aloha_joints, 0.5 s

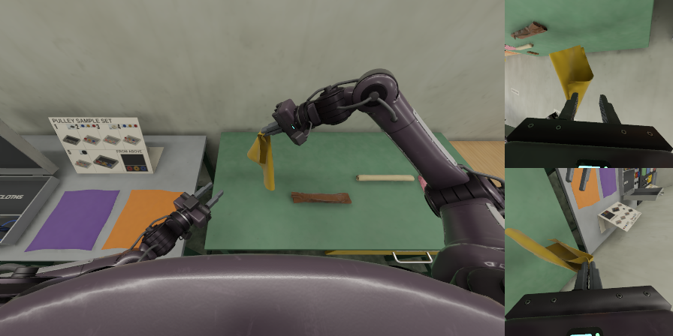R joints 54 45 -41 111 -71 -6 159, 519 -44 1264, 31 68 -67, 19 64 74, 2. L joints 3 74 -74 130 41 -1 36, 383 129 1122, 80 -56 -20, 57 82 0, 40. Torso joints 944. Base. Head 0 56. Camera 126 1 1643, 56 0 -83, 0 -100 0
[0.047, 1.300, -1.289, 2.268, 0.716, -0.012, 0.632, 0.36, 0.938, 0.781, -0.714, 1.935, -1.233, -0.102, 2.768, 0.02, 0.944, 0.000, 0.000, 0.000, -0.002, 0.978]

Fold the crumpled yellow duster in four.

[0.047, 1.300, -1.289, 2.268, 0.716, -0.012, 0.632, 0.36, 0.938, 0.781, -0.713, 1.935, -1.233, -0.102, 2.769, 0.00, 0.944, 0.000, 0.000, 0.000, -0.002, 0.978]
